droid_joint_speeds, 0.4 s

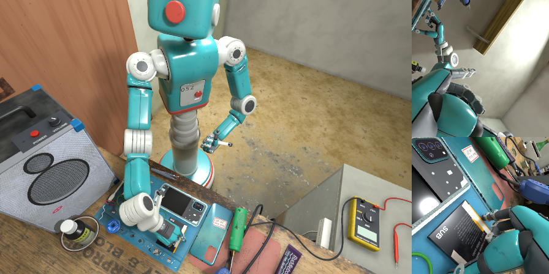R joints 56 21 -1 56 43 -80 -50, 472 -216 9, -1 -1 -100, 77 64 -1, 47, tips 10 -8 81, 10 69 82, 5 29 49, -7 27 44, -14 26 39. L joints 29 21 -81 84 -135 -80 -22, 274 2 93, 6 6 100, -71 71 0, 50, tips 10 8 79, 15 -81 77, 4 -25 69, -7 -26 70, -16 -51 72. Torso joints 244. Camera 601 -220 651, -50 29 -81, 41 91 7

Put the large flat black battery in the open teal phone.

[0.01, 0.00, 0.00, -0.04, 0.00, 0.02, -0.02, 0.53, 0.000, 0.015, 0.001, 0.000, -0.013, 0.001, 0.000, 0.000, 0.000, 0.000, 0.000, 0.000, 0.000, 0.000, 0.000, 0.00, 0.00, 0.00, -0.01, 0.00, 0.00, 0.01, 0.21, 0.000, 0.000, 0.000, 0.000, 0.000, 0.000, 0.000, 0.000, 0.000, 0.000, 0.000, 0.000, 0.000, 0.000, 0.000, 0.000]
